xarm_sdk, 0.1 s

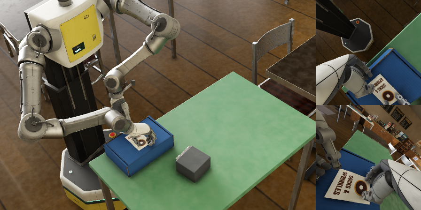R 555 -118 96, 0 0 -100, 49 87 0, 30, tips 15 28 134, 25 73 135, 6 74 135, -11 74 131. L 440 -88 122, 74 -32 -59, 58 -13 80, 22, tips 16 -33 134, 25 -70 135, 6 -71 135, -11 -69 132. Base. Camera 1500 -996 1536, -50 53 -69, 77 63 -8
right.set_servo_cartesian([555.3, -117.5, 95.8, 179.7, 0.0, 150.9])
right.set_gripper_position(242)
right.move_thumb(14.9, 28.0, 134.1)
right.move_index(24.7, 73.4, 135.4)
right.move_middle(5.7, 74.1, 135.1)
right.move_ring(-11.4, 74.1, 131.4)
left.set_servo_cartesian([440.1, -88.0, 122.4, 126.5, 5.0, 70.5])
left.set_gripper_position(177)
left.move_thumb(15.6, -32.6, 133.8)
left.move_index(24.9, -69.8, 135.3)
left.move_middle(6.5, -71.0, 135.2)
left.move_ring(-11.1, -69.2, 131.6)
base.move(0.0, 0.0, 0.0)

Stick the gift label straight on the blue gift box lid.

right.set_servo_cartesian([555.4, -118.2, 93.5, 179.9, -0.1, 150.9])
right.set_gripper_position(259)
right.move_thumb(15.0, 27.3, 134.4)
right.move_index(24.7, 74.4, 135.4)
right.move_middle(5.5, 76.4, 136.0)
right.move_ring(-11.4, 74.0, 131.4)
left.set_servo_cartesian([408.0, -71.8, 116.5, 127.1, 5.0, 70.6])
left.set_gripper_position(168)
left.move_thumb(15.4, -32.1, 134.1)
left.move_index(24.9, -68.3, 135.5)
left.move_middle(6.5, -70.0, 135.2)
left.move_ring(-11.1, -67.2, 131.6)
